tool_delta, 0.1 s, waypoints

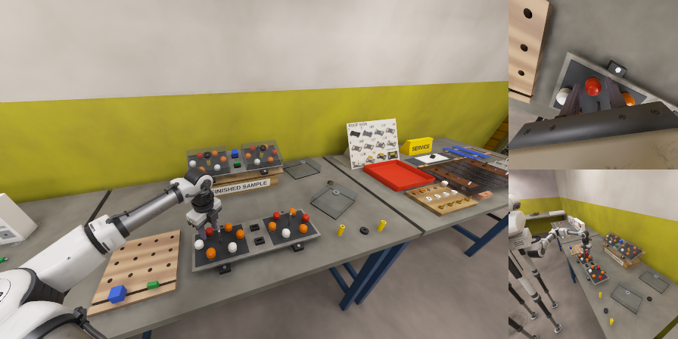R -164 514 402, -1 100 0, 54 0 84, 42. Base. Camera 575, 0 53 85, 100 0 0

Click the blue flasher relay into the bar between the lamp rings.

R500500470498499500500 B501500500
